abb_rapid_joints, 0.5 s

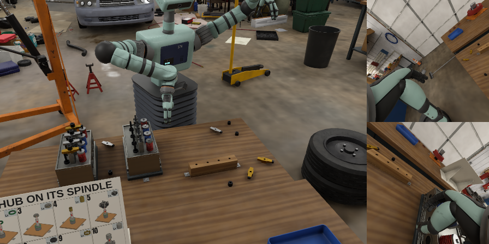R joints 107 76 -105 126 -150 98 -89, 478 -278 159, 0 0 -100, 74 -67 0, 34, tips 12 16 105, 20 63 106, 5 64 105. L joints 128 88 -66 92 142 -124 79, 459 317 536, 0 0 -100, -100 0 0, 81, tips 13 10 103, 18 -89 104, 3 -90 105. Torso joints 216. Base. Camera 1416 -850 834, -69 48 -53, 57 82 -1
T_ROB_R: MoveAbsJ [106.5,76.0,-104.8,126.3,-150.0,98.1,-89.4], vmax, fine, tool0;
T_ROB_R: g_MoveTo 34.4;
T_ROB_R: Set_thumb [12.5,16.4,104.6];
T_ROB_R: Set_index [19.8,62.6,105.7];
T_ROB_R: Set_middle [5.3,64.3,105.4];
T_ROB_L: MoveAbsJ [127.7,87.7,-66.4,92.0,141.7,-124.4,78.8], vmax, fine, tool0;
T_ROB_L: g_MoveTo 80.6;
T_ROB_L: Set_thumb [12.7,10.3,103.3];
T_ROB_L: Set_index [17.8,-89.0,104.3];
T_ROB_L: Set_middle [3.5,-89.5,105.2];
Set_torso [215.8];
Set_base [0.0,0.0,0.0];

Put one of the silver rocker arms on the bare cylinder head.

T_ROB_R: MoveAbsJ [103.6,48.9,-102.4,112.2,-147.8,111.6,-73.0], vmax, fine, tool0;
T_ROB_R: g_MoveTo 28.6;
T_ROB_R: Set_thumb [13.0,17.5,104.2];
T_ROB_R: Set_index [19.7,61.1,106.0];
T_ROB_R: Set_middle [5.2,59.8,104.3];
T_ROB_L: MoveAbsJ [127.7,87.8,-66.4,92.1,141.8,-124.4,78.8], vmax, fine, tool0;
